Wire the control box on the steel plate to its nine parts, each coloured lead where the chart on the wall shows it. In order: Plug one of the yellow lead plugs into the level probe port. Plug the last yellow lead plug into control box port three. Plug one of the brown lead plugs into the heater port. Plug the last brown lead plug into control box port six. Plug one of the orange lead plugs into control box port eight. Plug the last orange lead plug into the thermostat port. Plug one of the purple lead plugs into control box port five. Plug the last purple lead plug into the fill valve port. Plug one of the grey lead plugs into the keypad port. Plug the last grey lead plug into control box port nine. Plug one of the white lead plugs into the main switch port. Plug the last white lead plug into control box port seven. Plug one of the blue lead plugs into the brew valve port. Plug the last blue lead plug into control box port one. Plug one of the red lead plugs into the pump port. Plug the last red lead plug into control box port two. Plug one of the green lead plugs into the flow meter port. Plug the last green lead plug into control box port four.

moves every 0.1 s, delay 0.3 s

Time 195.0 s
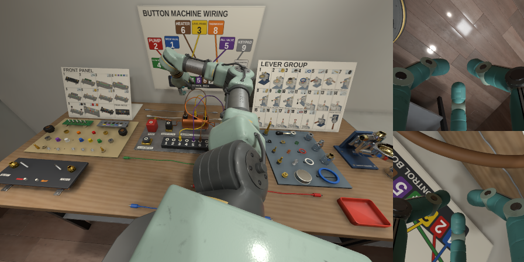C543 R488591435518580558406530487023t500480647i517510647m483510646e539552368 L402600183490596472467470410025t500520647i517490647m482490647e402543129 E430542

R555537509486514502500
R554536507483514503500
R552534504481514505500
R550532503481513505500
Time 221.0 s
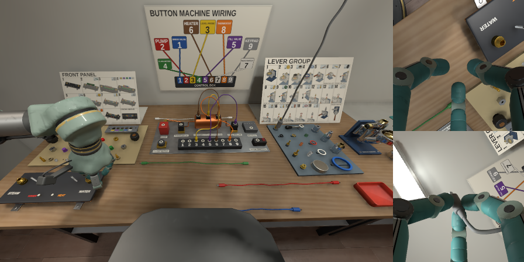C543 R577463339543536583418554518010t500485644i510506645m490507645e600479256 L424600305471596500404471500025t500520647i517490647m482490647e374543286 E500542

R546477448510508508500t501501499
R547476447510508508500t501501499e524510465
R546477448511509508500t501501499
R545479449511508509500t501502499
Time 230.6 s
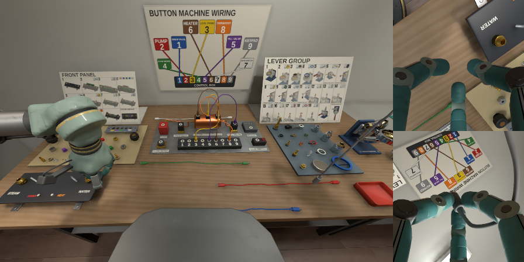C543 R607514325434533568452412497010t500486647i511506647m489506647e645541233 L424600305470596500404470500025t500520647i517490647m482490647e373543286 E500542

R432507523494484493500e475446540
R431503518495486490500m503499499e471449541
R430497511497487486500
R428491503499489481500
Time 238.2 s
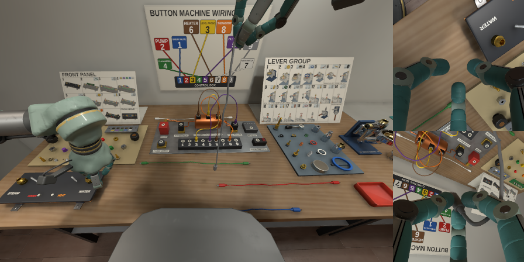C543 R524512330473586543404478485010t500486647i511506648m489506647e599490279 L424600305471596500404471500025t500520647i517490647m482490647e374543286 E500542

hold
hold
hold
hold
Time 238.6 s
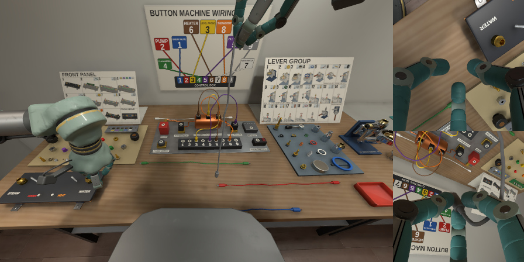C543 R524512330473586543404478485010t500486647i511506648m489506647e599490279 L424600305471596500404471500025t500520647i517490647m482490647e374543286 E500542

hold
hold
hold
hold
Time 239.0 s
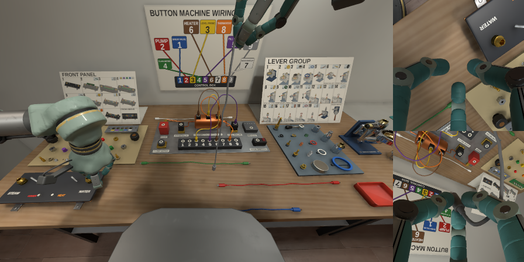C543 R524512330473586543404478485010t500486647i511506648m489506647e599490279 L424600305471596500404471500025t500520647i517490647m482490647e374543286 E500542

hold
hold
hold
hold
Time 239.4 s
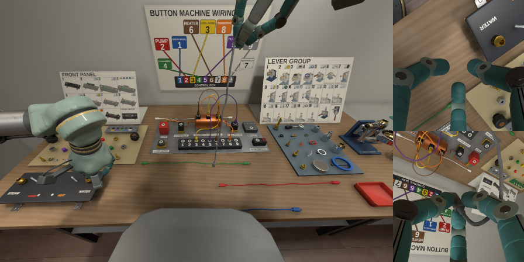C543 R524512330473586543404478485010t500486647i511506648m489506647e599490279 L424600305471596500404471500025t500520647i517490647m482490647e374543286 E500542

hold
hold
L501499500
hold
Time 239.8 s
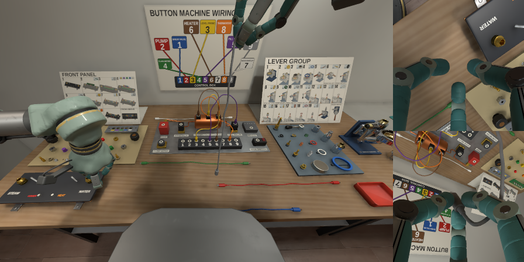C543 R524512330473586543404478485010t500486647i511506648m489506647e599490279 L424600305471596500404471500025t500520647i517490647m482490647e374543286 E500542

hold
hold
L500498499
hold
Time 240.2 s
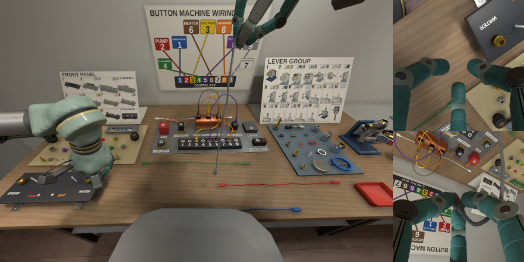C543 R524512330473586543404478485010t500486647i511506648m489506647e599490279 L424600305471596500404471500025t500520647i517490647m482490647e374543287 E500542

hold
hold
hold
hold
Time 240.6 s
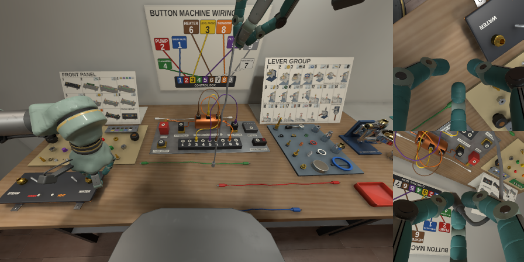C543 R524512330473586543404478485010t500486647i511506648m489506647e599490279 L424600305471596500404471500025t500520647i517490647m482490647e374543286 E500542

hold
hold
hold
hold
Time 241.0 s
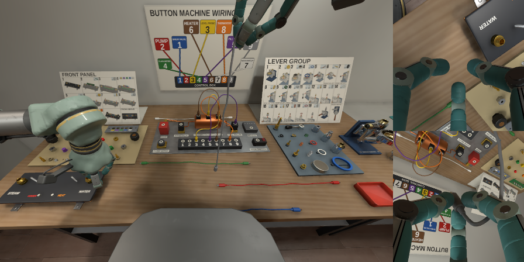C543 R524512330473586543404478485010t500486647i511506648m489506647e599490279 L424600305471596500404471500025t500520647i517490647m482490647e374543286 E500542

hold
hold
hold
hold
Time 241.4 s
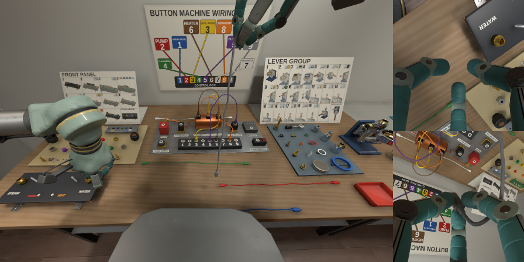C543 R524512330473586543404478485010t500486647i511506648m489506647e599490279 L424600305471596500404471500025t500520647i517490647m482490647e374542286 E500542

hold
hold
hold
hold
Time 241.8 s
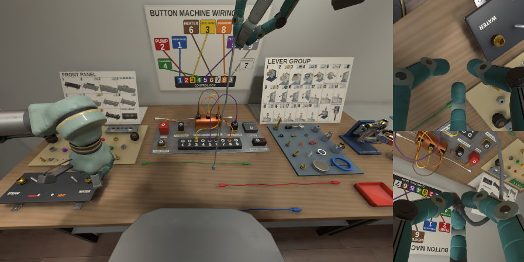C543 R524512330473586543404478485010t500486647i511506648m489506647e599490279 L424600305471596500404471500025t500520647i517490647m482490647e374542286 E500542

hold
hold
hold
hold
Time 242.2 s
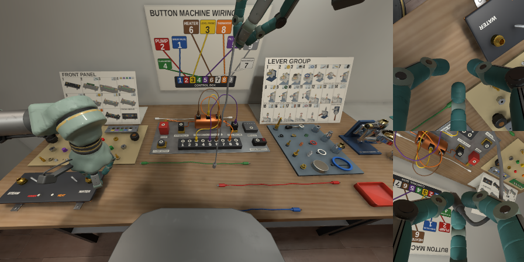C543 R524512330473586543404478485010t500486647i511506648m489506647e599490279 L424600305471596500404471500025t500520647i517490647m482490647e374543286 E500542

hold
hold
hold
hold
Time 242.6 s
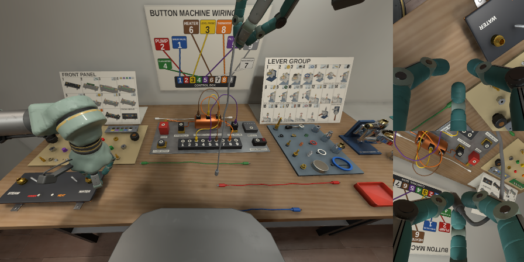C543 R524512330473586543404478485010t500486647i511506648m489506647e599490279 L424600305471596500404471500025t500520647i517490647m482490647e374543286 E500542

hold
hold
hold
hold
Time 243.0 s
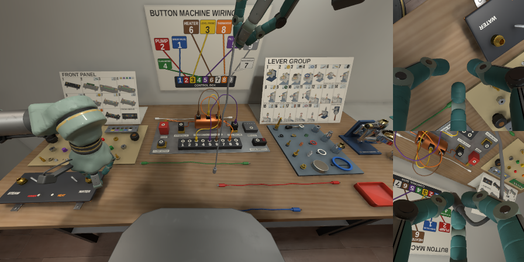C543 R524512330473586543404478485010t500486647i511506648m489506647e599490279 L424600305471596500404471500025t500520647i517490647m482490647e374542286 E500542

hold
hold
R500499499500500501500
L501499500
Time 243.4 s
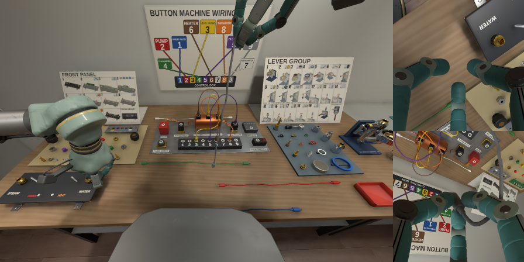C543 R524512330473586543404478485010t500486647i511506648m489506647e599490279 L424600305471596500404471500025t500520647i517490647m482490647e374542286 E500542

hold
hold
hold
hold
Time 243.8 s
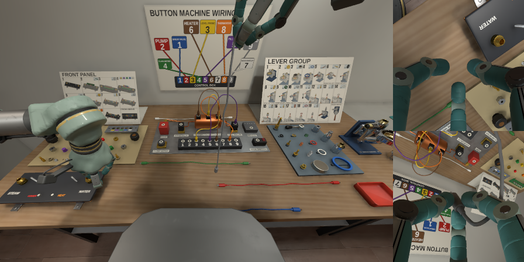C543 R524512330473586543404477485010t500486647i511506648m489506647e599490279 L424600305471596500404471500025t500520647i517490647m482490647e374542286 E500542

hold
hold
L502498498
hold
